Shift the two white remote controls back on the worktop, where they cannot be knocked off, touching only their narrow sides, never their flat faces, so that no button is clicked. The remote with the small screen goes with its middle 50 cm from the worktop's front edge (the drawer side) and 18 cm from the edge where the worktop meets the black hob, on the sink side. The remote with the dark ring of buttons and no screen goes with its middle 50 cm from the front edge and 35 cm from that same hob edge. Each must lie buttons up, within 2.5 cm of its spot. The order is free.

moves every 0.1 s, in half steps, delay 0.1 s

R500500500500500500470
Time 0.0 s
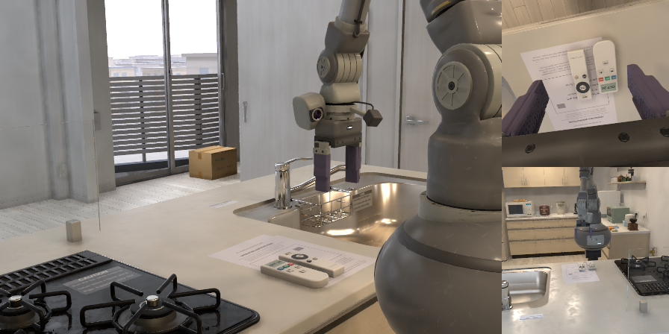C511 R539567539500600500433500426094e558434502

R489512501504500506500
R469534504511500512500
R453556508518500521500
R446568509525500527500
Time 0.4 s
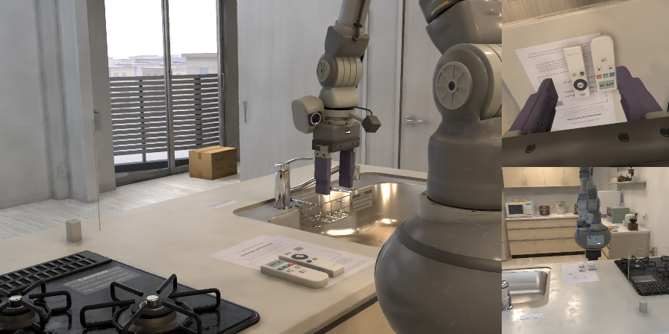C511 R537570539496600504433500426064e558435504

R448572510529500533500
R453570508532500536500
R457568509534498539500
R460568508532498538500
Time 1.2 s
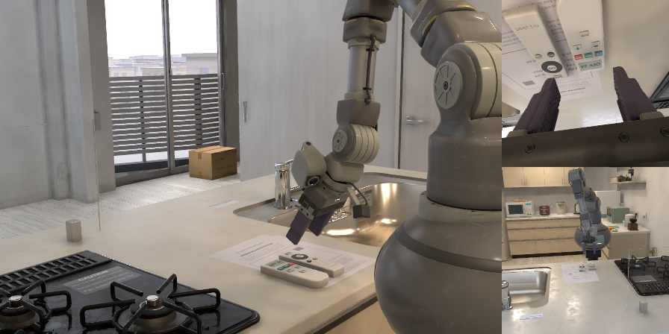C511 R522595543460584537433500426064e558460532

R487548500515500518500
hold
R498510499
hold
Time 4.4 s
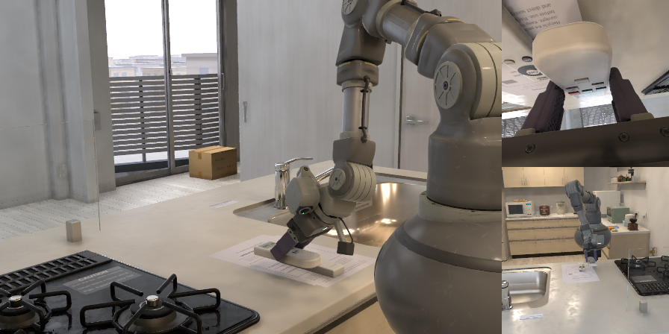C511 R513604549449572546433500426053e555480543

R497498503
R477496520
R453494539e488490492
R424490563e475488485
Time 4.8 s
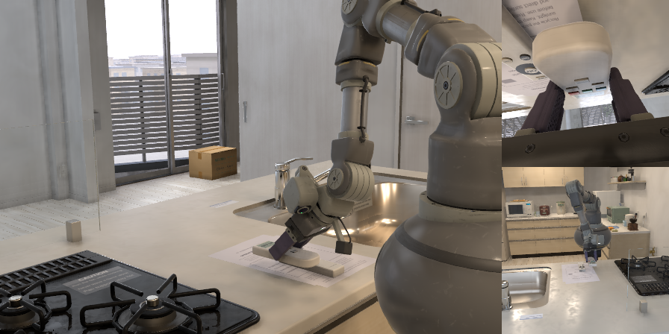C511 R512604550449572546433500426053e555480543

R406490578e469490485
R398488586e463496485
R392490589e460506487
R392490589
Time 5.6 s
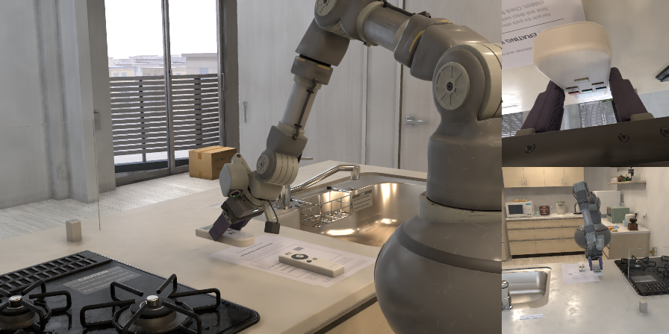C511 R478602579449573546433500426053e542482539

R392502589
R395510587
R400516585
R412526574
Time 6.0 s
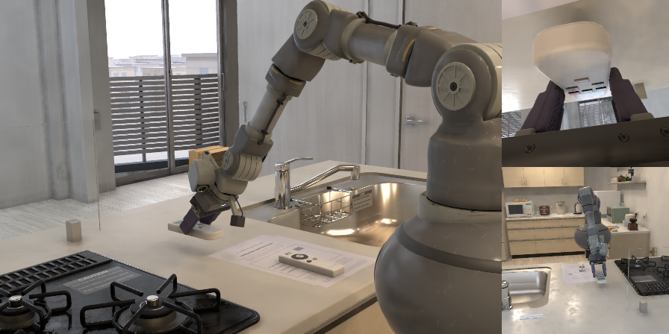C511 R460603595449573545433500426053e533491537

R427534562
R451542540
R473544525
R491536509
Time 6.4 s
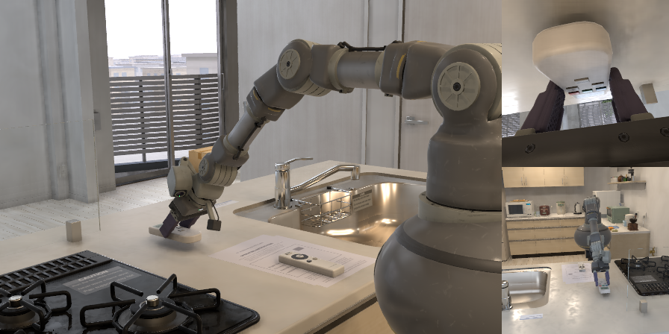C511 R448609605449573545433500426053e524509534

R499526504502500501525
hold
hold
hold
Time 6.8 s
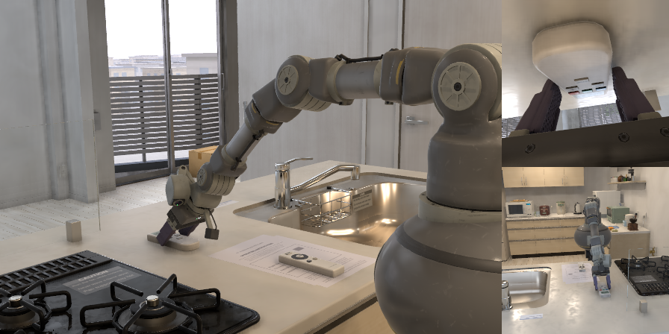C511 R447613606449572546433500426072e523516534

hold
hold
R519482487
R539464473
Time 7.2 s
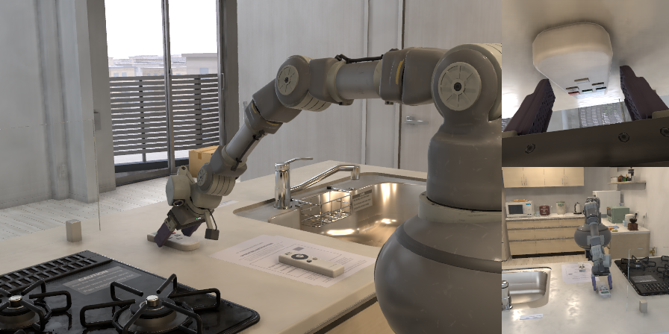C511 R447613606449572546433500426078e523516534

R567448457
R587446442
R601452437
R609460433
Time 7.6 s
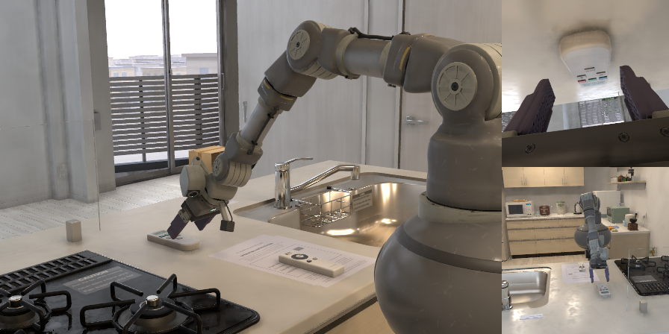C511 R458605598449572547433500426078e529500537

R613470432
R616478431496502499500e575428515
R618484432497502497500e573442514
R617488434e574450512
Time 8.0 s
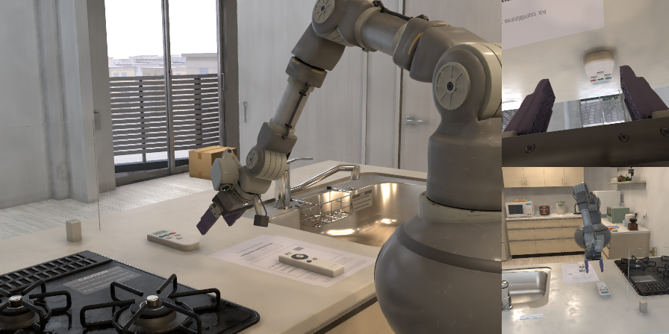C511 R477600587449572547433500426078e541485539

R617492434
R617496434496500499500
R619500434
R619502434497502497500
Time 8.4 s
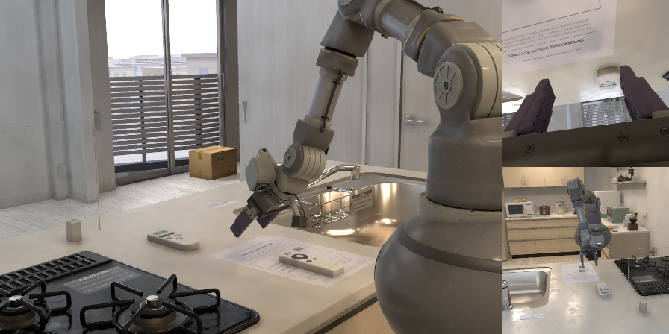C511 R497599575450573546432500426078e554477541

R619508434
R616510435
R613514439
R606516442
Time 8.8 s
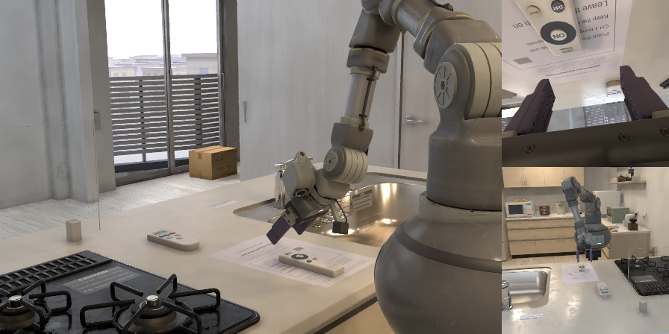C511 R517600564451574546432500427078e565474543

R586518451498500499500e560518516
R566516461e549520512
R537510477
R518506489
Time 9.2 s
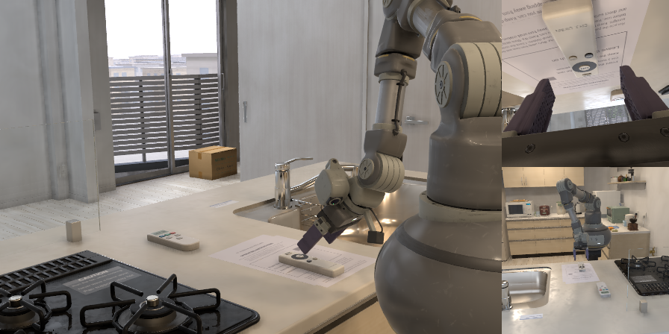C511 R531603556451574546432500427078e575477545

hold
hold
hold
R494516504503502503500
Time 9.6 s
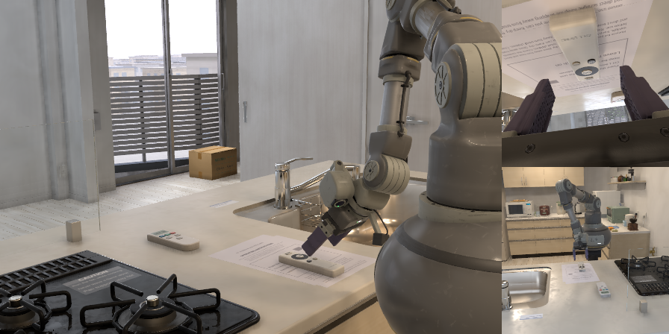C511 R532603555451575545432500427078e577478545

R490534511506502506500
R487546513
R487544513504500506500
R489534507
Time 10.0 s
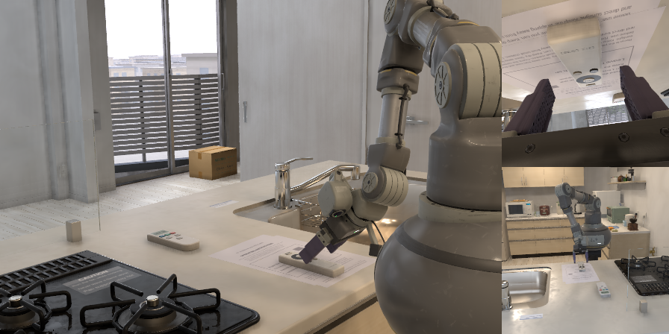C511 R531609557450572548431500427078e576484548

R492526506501500503460
R497516503500500500460
R500510500500500500460
R501504498500500500460
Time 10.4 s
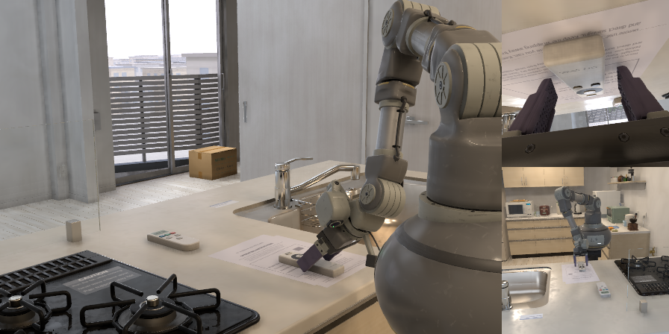C511 R529613558449571548431500427061e576490549

hold
R500500500
hold
hold
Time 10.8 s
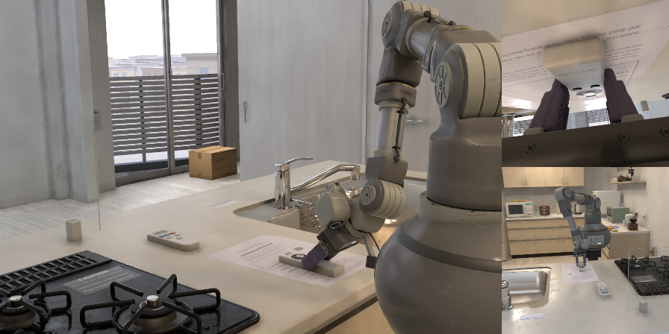C511 R529613558449571548431500427042e576491550

hold
hold
R497484501
R494466504
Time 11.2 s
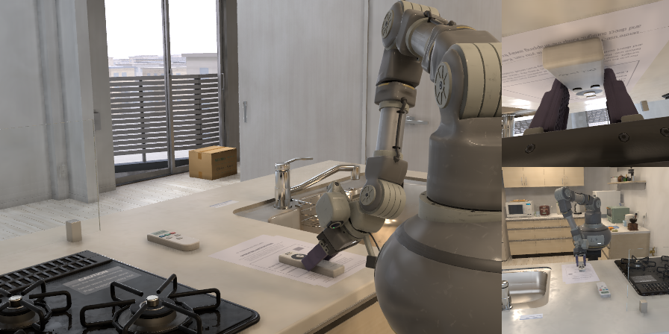C511 R529613558449571548431500427042e576491550

R485448514
R479444518
R480458516
R489478509
